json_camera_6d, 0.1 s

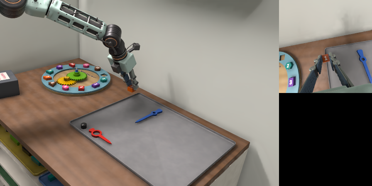R -34 -39 1281, 24 60 76, 78 34 -52, 27. Base. Camera 639, 8 -88 -46
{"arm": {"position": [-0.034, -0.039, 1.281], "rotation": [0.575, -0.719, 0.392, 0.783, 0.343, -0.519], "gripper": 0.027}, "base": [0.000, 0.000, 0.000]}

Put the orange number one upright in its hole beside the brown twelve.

{"arm": {"position": [-0.064, -0.068, 1.313], "rotation": [0.581, -0.716, 0.388, 0.777, 0.346, -0.525], "gripper": 0.000}, "base": [0.000, 0.000, 0.000]}
